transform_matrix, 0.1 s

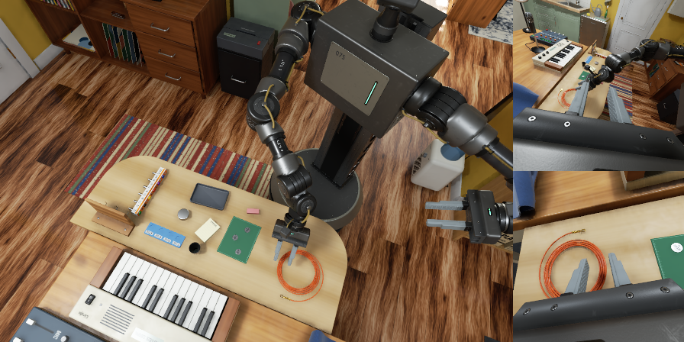R 619 222 49, 61 33 -72, 48 -88 0, 35. L 378 422 393, 54 -77 -35, -82 -57 0, 33. Base. Camera 875 320 1054, -36 -34 -87, -72 69 3
right matrix: 0.632 0.476 0.612 0.619 0.340 -0.879 0.333 0.222 0.697 -0.003 -0.717 0.049; gripper: 0.035
left matrix: 0.201 -0.819 0.537 0.378 -0.287 -0.573 -0.767 0.422 0.936 0.000 -0.351 0.393; gripper: 0.033
base: 0.000 0.000 0.000

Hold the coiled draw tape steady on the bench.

right matrix: 0.642 0.453 0.618 0.620 0.325 -0.892 0.316 0.221 0.694 -0.002 -0.720 0.042
left matrix: 0.196 -0.821 0.537 0.377 -0.281 -0.571 -0.771 0.417 0.939 0.000 -0.343 0.395
